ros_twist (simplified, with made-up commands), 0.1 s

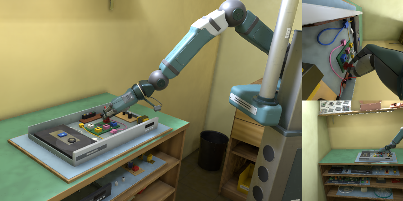R 129 706 45, 51 43 -74, -58 81 8, 3, tips 14 35 124, 16 60 125, 7 45 63. Base. Camera -882 891 490, 89 -31 -33, -29 -95 10

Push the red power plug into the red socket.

twist: {linear: {x: 0.006, y: 0.005, z: 0.020}, angular: {x: -0.24, y: 0.12, z: -0.07}}
gripper: {position: 0.002}
thumb: {thumb_x: -0.013, thumb_y: -0.046, thumb_z: 0.010}
index: {index_x: -0.005, index_y: 0.046, index_z: 0.010}
middle: {middle_x: 0.000, middle_y: 0.000, middle_z: 0.000}
cmd_vel: {linear: {x: 0.000, y: 0.000}, angular: {z: 0.00}}
